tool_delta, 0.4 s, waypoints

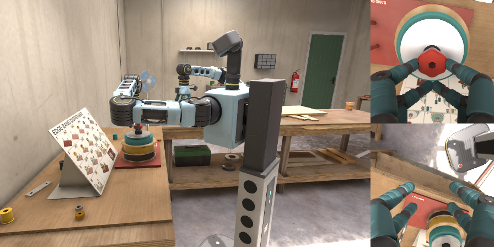R -6 250 1283, 0 100 0, 51 0 -86, 50, tips 19 -33 131, 19 33 131, -19 32 131, -19 -33 131. L -253 304 1080, 0 100 0, 26 0 -97, 30, tips 19 23 130, 19 -24 131, -19 -5 125, -19 6 125. Base. Camera 1322, 0 26 97, 100 -2 0

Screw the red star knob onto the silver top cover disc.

R500500500500500500499t500500500i500500500m500500500r500500500 L501503499500500474513t500508500i500491500m500487502r500512502
